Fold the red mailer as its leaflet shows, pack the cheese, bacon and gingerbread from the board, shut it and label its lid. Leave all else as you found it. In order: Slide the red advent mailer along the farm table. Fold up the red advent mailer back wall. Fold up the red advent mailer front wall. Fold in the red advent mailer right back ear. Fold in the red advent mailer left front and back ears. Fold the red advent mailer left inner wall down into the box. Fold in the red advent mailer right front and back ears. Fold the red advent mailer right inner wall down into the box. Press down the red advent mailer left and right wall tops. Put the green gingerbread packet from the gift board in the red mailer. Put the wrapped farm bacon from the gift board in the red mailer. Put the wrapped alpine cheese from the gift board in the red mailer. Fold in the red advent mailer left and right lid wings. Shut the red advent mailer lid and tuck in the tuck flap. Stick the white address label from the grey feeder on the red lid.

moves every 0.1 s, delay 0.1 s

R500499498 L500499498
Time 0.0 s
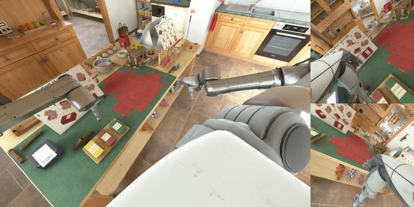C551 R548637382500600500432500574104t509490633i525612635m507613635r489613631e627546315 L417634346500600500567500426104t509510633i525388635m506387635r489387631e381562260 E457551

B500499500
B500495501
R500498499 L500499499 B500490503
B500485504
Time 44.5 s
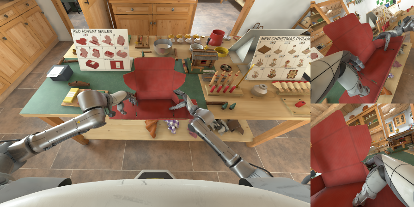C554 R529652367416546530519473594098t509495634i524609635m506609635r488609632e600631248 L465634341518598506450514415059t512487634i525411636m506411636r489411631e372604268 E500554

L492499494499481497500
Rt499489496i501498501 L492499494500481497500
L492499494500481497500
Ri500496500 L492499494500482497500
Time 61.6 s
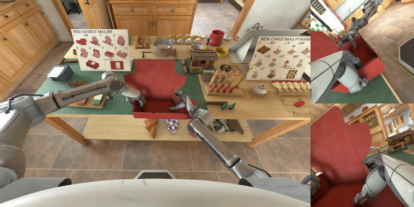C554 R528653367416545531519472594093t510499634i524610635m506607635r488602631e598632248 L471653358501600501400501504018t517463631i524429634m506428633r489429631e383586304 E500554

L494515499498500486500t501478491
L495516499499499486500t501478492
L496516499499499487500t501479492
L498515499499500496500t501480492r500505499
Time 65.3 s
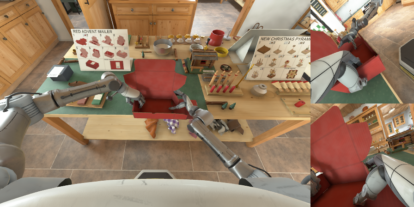C554 R528653367416545531519472594094t510498634i524609635m506607635r488602631e599632248 L471653358502600500400502505019t517462631i525428634m506427633r489428631e383584305 E500554

L496500501500500494500t502475490i498520494m500511498r500505499
L497500501500500495500t502475490i498521494
Lt502475490m500511498r500505499
Lt502475489i498520494m499510497r500505499
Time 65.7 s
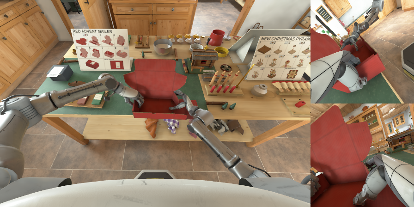C554 R529653367416545531520473594094t510498634i524609635m506607635r488602631e599632247 L471653358510599499401510505014t517460631i524430634m507429634r489429631e382585302 E500554

Lt502475489m499509497
Lt502474489i498518494m500509497r500504499
Lt502474489
Lt502474488i499516494m500507498
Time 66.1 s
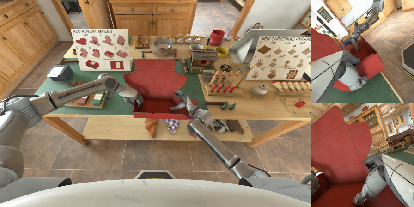C554 R529653367416545531520472594094t510498634i524609635m506607635r488602631e599632247 L470653358510599499401510505005t518457631i524436634m506435633r489434630e382585302 E500554

Lt502475488m499507498r500502500
L502500499500499496500t502474488i498516494m499508498
L501501499499500491500t501474488
L500502499499500489500t502474487m500507497r500502500
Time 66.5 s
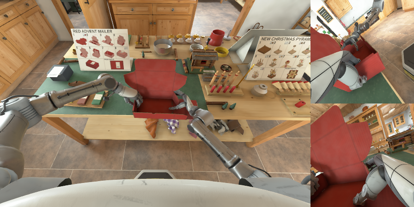C554 R529653366416545531519472594094t510498634i524609635m506607635r488602631e599632247 L470653358511599499401511505004t518457632i525437634m506436633r489435630e382586301 E500554

L500503499499500489500t501474487
L502503499500500496500t501474487r500503499
L504503499500500506500t501475487i498517493r500504499
L505503499500500513500t501475488m500508496
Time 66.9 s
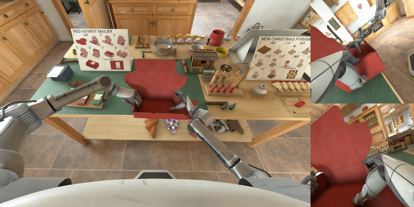C554 R529653367416546531519472594093t510498634i524609635m506607635r488602631e599632247 L470654358524597499403525505003t518456631i524437634m506436634r489434631e381589298 E500554

L505503499500499515500t501475488e507486517
L505503499500499515500t501475488
L505504499500500514500t501474487i498516493
L503504499500500510500t501474487
